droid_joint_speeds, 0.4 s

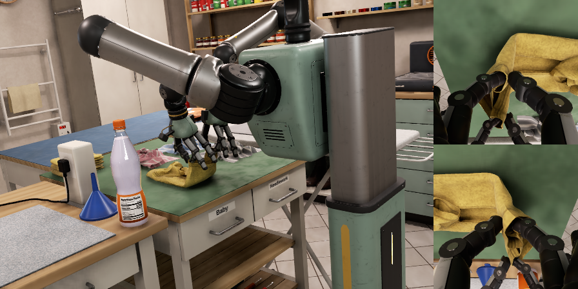R joints 124 27 -119 122 -51 14 6, 452 -51 963, 7 21 -98, -100 1 -7, 1, tips 0 -11 146, 23 86 141, 0 7 148, -23 86 141. L joints 122 28 -117 122 -54 13 4, 450 52 962, 6 -21 -98, 100 0 6, 0, tips 0 11 146, 23 -86 141, 0 -6 147, -23 -86 141. Torso joints 691. Base. Camera -607 1011 1347, 68 -70 -24, -73 -67 -10

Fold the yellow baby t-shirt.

[0.03, -0.07, -0.02, -0.37, -0.04, 0.27, -0.23, 1.00, 0.000, 0.000, 0.000, 0.000, 0.000, 0.000, 0.000, 0.000, 0.000, 0.000, 0.000, 0.000, 0.03, -0.07, -0.02, -0.36, -0.03, 0.25, -0.23, 1.00, 0.000, 0.000, 0.000, 0.000, 0.000, 0.000, 0.000, 0.000, 0.000, 0.000, 0.000, 0.000, -0.001, 0.000, 0.000, 0.000]
